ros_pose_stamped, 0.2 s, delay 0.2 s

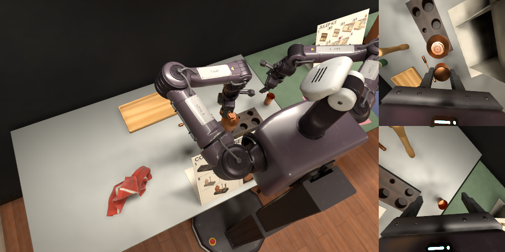R 469 -281 202, 34 -5 -94, 65 -71 27, 98. L 381 18 244, 0 1 -100, -87 49 0, 39. Base. Camera -97 488 1260, 41 -25 -88, -42 -90 6
right_pose: {position: {x: 0.4686, y: -0.2810, z: 0.2022}, orientation: {x: 0.913, y: 0.368, z: 0.153, w: 0.087}}
right_gripper: {position: 0.0978}
left_pose: {position: {x: 0.3811, y: 0.0176, z: 0.2439}, orientation: {x: -0.503, y: 0.864, z: 0.003, w: 0.001}}
left_gripper: {position: 0.0390}
base: {forward: 0.0000, left: 0.0000, turn_left: 0.000}

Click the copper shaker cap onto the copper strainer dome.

right_pose: {position: {x: 0.4683, y: -0.2815, z: 0.2022}, orientation: {x: 0.913, y: 0.368, z: 0.153, w: 0.087}}
left_pose: {position: {x: 0.3730, y: -0.0335, z: 0.2263}, orientation: {x: -0.503, y: 0.864, z: 0.001, w: 0.000}}
left_gripper: {position: 0.0292}
base: {forward: -0.0001, left: 0.0000, turn_left: 0.000}
